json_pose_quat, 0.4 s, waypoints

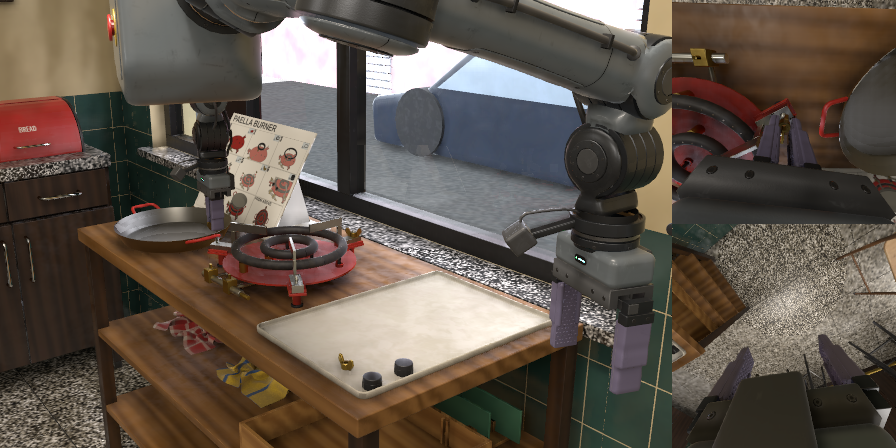R 336 -519 1117, 0 0 -100, 0 -100 0, 94. L 115 591 953, 0 0 -100, -18 98 0, 16. Base. Camera -124 -1126 1484, 28 91 -30, 95 -30 -1
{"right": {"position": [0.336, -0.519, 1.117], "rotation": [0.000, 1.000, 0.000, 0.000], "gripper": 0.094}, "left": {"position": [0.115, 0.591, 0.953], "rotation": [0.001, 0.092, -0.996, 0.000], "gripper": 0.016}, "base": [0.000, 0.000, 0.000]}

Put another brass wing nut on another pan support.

{"right": {"position": [0.337, -0.519, 1.117]}, "left": {"position": [0.116, 0.591, 0.943], "rotation": [0.000, 0.092, -0.996, 0.000], "gripper": 0.000}}
